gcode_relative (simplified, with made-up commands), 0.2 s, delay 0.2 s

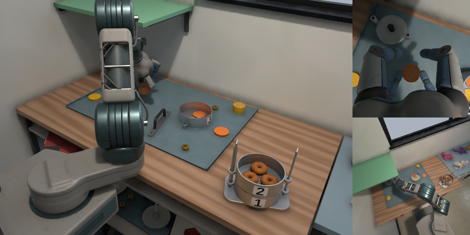R 663 215 105, 53 16 -83, -32 -87 -37, 70, tips 0 -43 157, 42 0 156, 0 46 157, -46 0 157. Base. Camera -223 -524 667, 70 46 -55, 56 -83 2

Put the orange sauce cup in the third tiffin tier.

G91 G1 X5.9 Y-33.0 Z2.3 A0.3 B0.5 C-2.4 S67.2
